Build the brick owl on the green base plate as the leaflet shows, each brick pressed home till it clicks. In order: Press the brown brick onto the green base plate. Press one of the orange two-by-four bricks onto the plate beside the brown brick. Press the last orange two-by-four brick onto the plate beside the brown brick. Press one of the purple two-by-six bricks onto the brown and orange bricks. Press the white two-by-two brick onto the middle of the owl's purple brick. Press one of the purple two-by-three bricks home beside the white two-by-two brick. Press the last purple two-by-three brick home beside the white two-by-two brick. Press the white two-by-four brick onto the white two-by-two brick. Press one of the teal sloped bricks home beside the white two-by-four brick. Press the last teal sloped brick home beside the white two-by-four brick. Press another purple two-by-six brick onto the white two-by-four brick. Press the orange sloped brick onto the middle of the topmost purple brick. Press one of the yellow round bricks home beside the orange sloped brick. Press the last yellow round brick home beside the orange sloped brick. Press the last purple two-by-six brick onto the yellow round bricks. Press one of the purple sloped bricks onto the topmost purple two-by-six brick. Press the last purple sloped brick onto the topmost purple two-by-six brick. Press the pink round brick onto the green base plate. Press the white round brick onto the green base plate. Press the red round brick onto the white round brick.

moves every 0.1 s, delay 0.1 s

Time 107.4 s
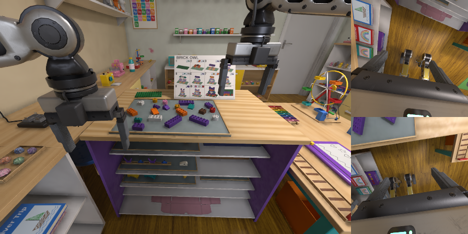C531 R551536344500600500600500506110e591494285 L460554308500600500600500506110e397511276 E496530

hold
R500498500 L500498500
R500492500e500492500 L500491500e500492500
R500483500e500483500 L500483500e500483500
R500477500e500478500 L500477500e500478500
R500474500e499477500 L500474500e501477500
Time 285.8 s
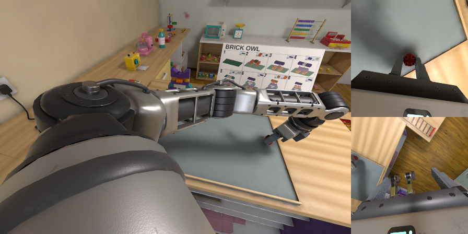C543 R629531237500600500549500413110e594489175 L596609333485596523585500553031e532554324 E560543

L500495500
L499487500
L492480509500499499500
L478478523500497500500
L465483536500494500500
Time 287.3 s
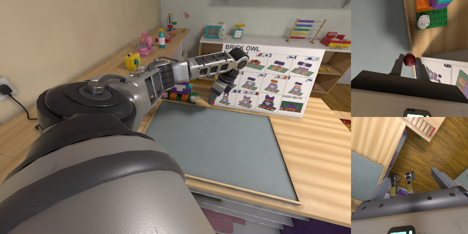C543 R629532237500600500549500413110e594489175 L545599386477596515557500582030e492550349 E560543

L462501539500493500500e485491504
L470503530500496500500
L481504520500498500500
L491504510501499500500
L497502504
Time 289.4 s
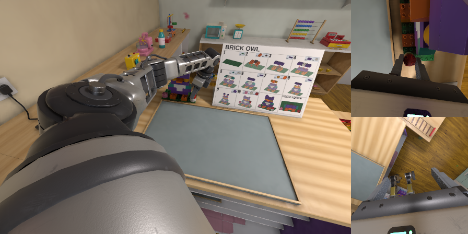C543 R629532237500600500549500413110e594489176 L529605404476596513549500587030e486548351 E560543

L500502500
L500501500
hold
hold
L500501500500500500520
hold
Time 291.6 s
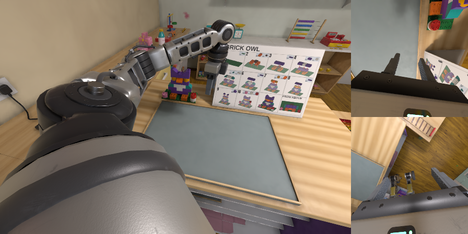C543 R629532237500600500549500413110e594489175 L542580378500600500548500587050e477543352 E560543

hold
hold
hold
hold
hold
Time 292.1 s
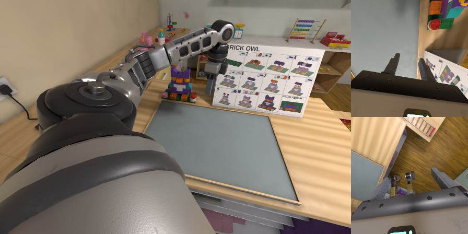C543 R629532237500600500549500413110e594489175 L542580378500600500549500587050e477543352 E560543

hold
hold
hold
hold
hold
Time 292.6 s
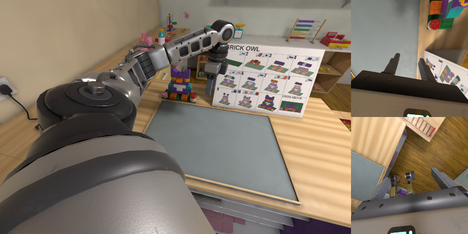C543 R629532237500600500549500413110e594489175 L542580378500600500549500587050e477543352 E560543

done
